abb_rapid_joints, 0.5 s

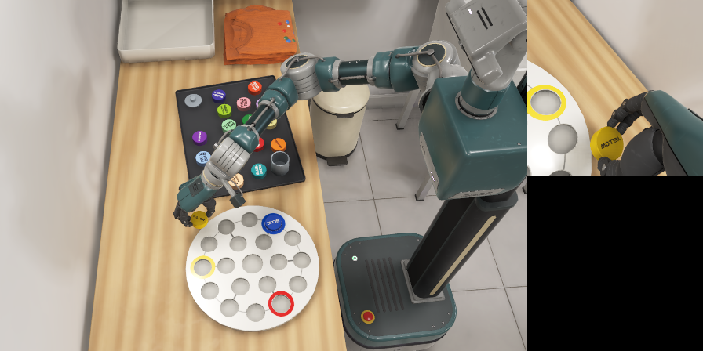R joints 62 28 -69 87 41 -66 42, 641 -23 85, 0 0 -100, 96 26 0, 37, tips 15 21 124, 24 73 125, 6 73 125, -10 43 56, -22 42 51. Torso joints 665. Base. Camera 532 599 1232, -5 -54 -84, -99 11 -1
MoveAbsJ [61.8,28.0,-69.5,86.7,40.9,-66.0,42.2], vmax, fine, tool0;
g_MoveTo 37.4;
Set_thumb [14.8,20.7,124.5];
Set_index [23.5,73.4,125.5];
Set_middle [6.1,72.8,125.2];
Set_ring [-10.1,42.7,55.9];
Set_little [-22.1,41.5,50.8];
Set_torso [664.6];
Set_base [0.0,0.0,0.0];

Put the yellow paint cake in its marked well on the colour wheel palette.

MoveAbsJ [62.8,14.4,-72.8,75.1,39.5,-61.6,39.1], vmax, fine, tool0;
g_MoveTo 22.5;
Set_thumb [15.4,34.9,122.0];
Set_index [22.6,65.7,123.7];
Set_middle [6.1,66.6,123.8];
Set_ring [-10.5,42.1,56.5];
Set_little [-21.7,41.5,50.7];
